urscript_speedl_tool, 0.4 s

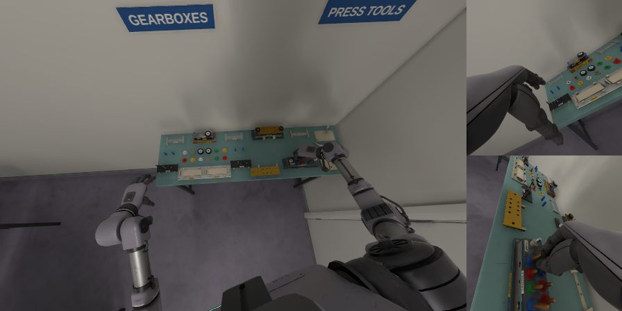R 377 865 320, -1 100 7, -90 -4 44, 3, tips 15 37 125, 21 54 125, 5 56 127, -12 43 56, -28 40 51. L -354 701 108, 1 97 23, 10 23 -97, 96, tips 15 12 123, 26 -105 124, 5 -106 125, -16 -106 122, -40 -102 103. Base. Camera 933, 0 93 36, 100 0 0

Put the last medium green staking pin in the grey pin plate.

speedl(in_tool([0.000, 0.000, 0.000, 0.00, 0.00, 0.00]), a=5) # right
rq_move(248) # right
set_thumb([0.000, -0.034, 0.010]) # right
set_index([0.000, 0.014, 0.005]) # right
set_middle([0.000, 0.027, 0.012]) # right
set_ring([0.000, 0.000, 0.000]) # right
set_little([0.000, 0.000, 0.000]) # right
speedl(in_tool([0.000, 0.000, 0.000, 0.00, 0.00, 0.00]), a=5) # left
rq_move(0) # left
set_thumb([0.000, 0.000, 0.000]) # left
set_index([0.000, 0.000, 0.000]) # left
set_middle([0.000, 0.000, 0.000]) # left
set_ring([0.000, 0.000, 0.000]) # left
set_little([0.000, 0.000, 0.000]) # left
set_base([0.000, 0.000, 0.000])
